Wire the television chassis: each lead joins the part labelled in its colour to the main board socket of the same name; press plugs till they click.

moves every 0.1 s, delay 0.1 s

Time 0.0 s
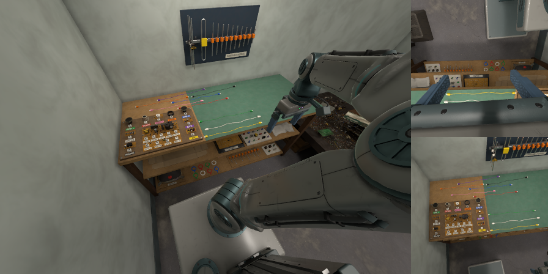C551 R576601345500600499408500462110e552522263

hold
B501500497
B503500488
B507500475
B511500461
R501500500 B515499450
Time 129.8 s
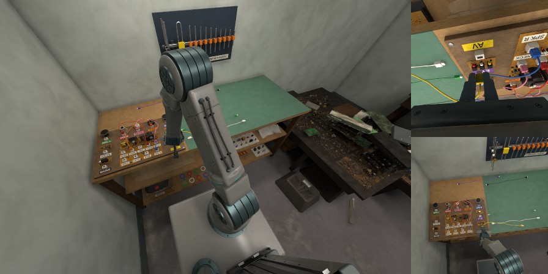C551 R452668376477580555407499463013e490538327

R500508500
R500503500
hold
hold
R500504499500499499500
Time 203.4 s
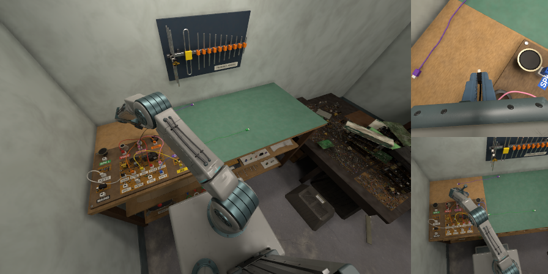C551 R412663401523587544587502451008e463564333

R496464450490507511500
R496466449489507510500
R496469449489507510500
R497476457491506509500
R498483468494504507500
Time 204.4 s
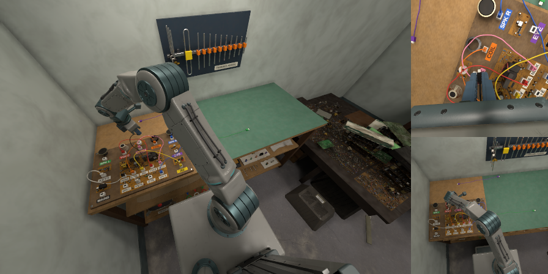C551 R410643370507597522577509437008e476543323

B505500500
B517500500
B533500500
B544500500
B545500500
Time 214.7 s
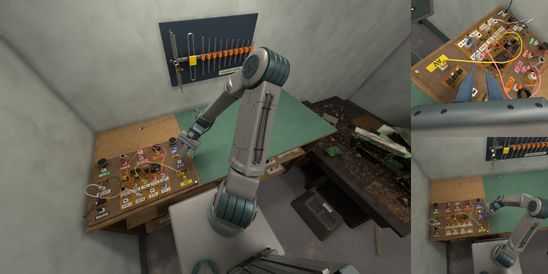C551 R468654343441565452420463547023e541542340

R530503521490517494500
R529505521490517494500
R529508521490517495500
R529511520490517495500
R527514519490518495500
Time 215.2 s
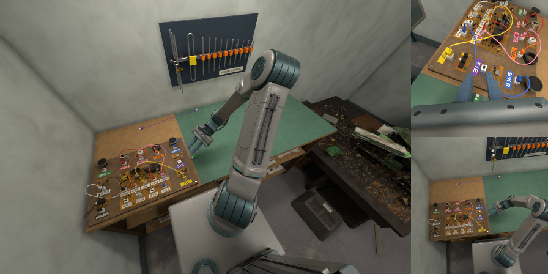C551 R482657353434564459436481574023e547544340

R526517518491518496500
R523522516491518497500
R519525514491517498500e520521511
R513525510493514499500
R507522507495510499500
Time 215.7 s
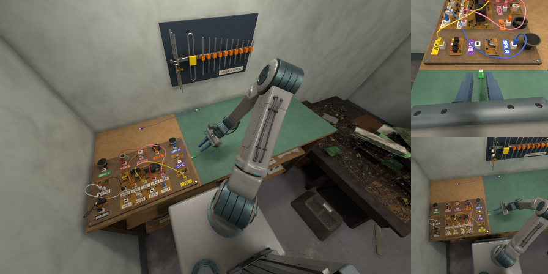C551 R493668361427561470460497591023e555553345

R503516504497506499500
R500511502
hold
hold
hold
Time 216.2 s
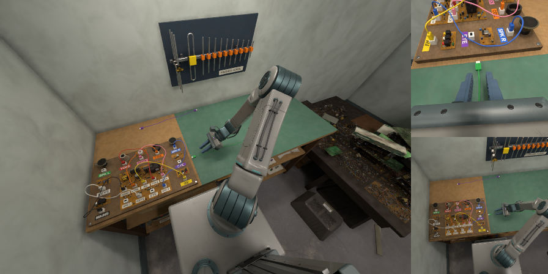C551 R493673362426561472465500594023e557557347

R493503497
R487507494499500500500
R479512490498499500500
R477514489
R480515491
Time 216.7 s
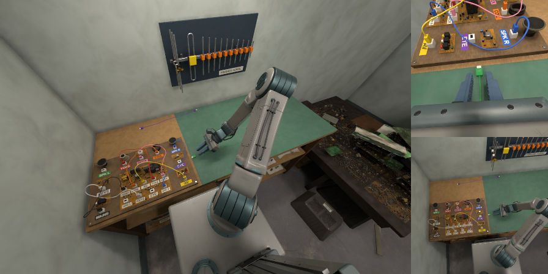C551 R486677359426561471464501593023e555560351

R487514494
R493511497
R496507499
R499504500
hold
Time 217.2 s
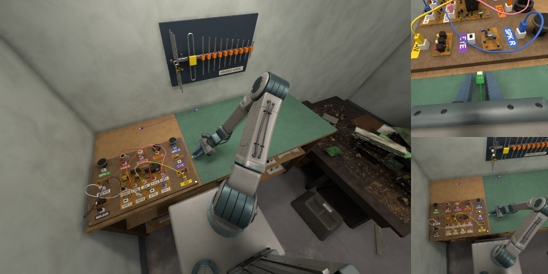C551 R482682357426561471464501593023e554565354

hold
R500500500499500500477
hold
hold
hold
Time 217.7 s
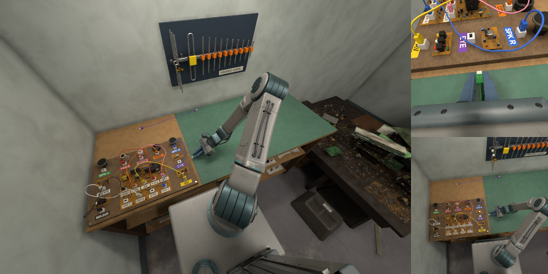C551 R482682357426561470464502593013e554565354

R500499500
R500496500
R500492500
R500487500
R500484500
R500485500
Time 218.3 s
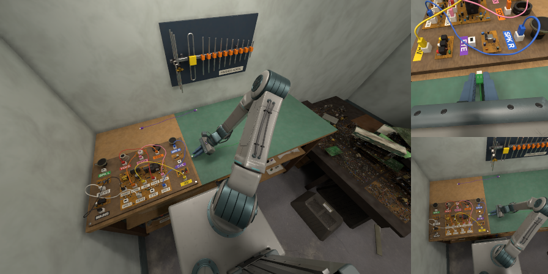C551 R482677357426561470464502593013e553561352

R500489500
R500494500
hold
hold
hold
R496496503502499499500
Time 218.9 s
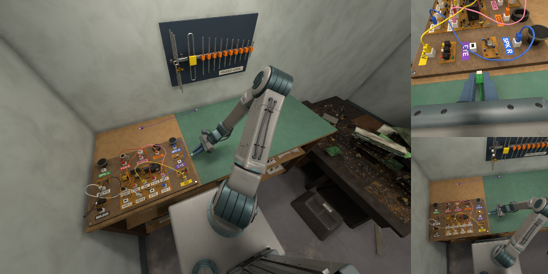C551 R482674357426561470464502593013e553558350

R492491507505499497500
R484482514509498495500
R479475520512497493500
R473468526515495492500
R469466529517494491500
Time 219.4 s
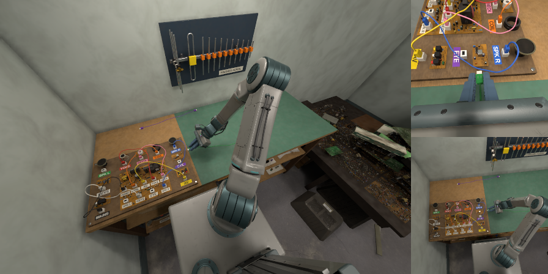C551 R473663366435573479458489590013e542547344

R467465531517494491500
R466467532516494491500
R465469534516493491500
R464471535516493491500
R463473536515493491500
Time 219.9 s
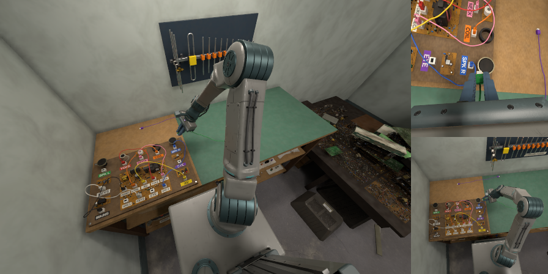C551 R457649381448585493446474580013e522536334

R463475536515493491500
R462477536514492491500
R462477537514492491500
R462478537513492491500
R462478537513492491500
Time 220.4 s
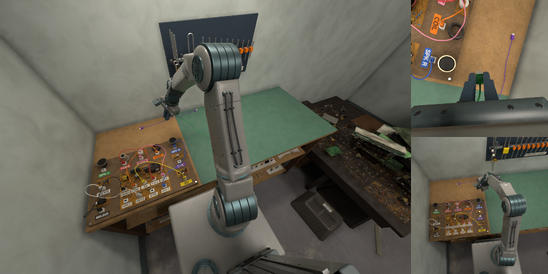C551 R438638400462592508431466564013e503537333

R460478534513491492500
R458478531512491492500
R455479522511492492500
R453481511511492492500
R451485495511491493500
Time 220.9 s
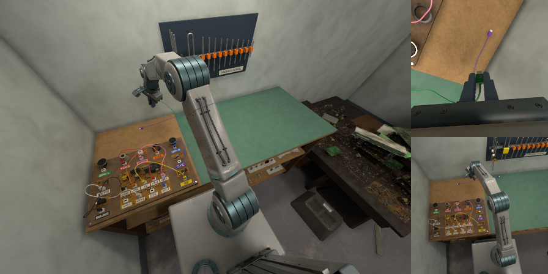C551 R414626412474594523416466543013e485546334

R452489483511491493500
R453492473510491493500
R454494468509491493500
R456495465508491493500
R457496464508491493500
